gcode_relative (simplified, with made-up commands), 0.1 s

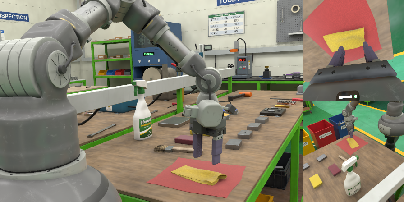R 476 -148 922, 1 5 -100, -29 -96 -6, 58. Camera -303 -473 1213, 83 54 -14, 54 -84 -5

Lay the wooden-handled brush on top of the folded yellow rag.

G91 G1 X6.0 Y6.0 Z0.9 A-0.1 B0.0 C3.8 S54.6
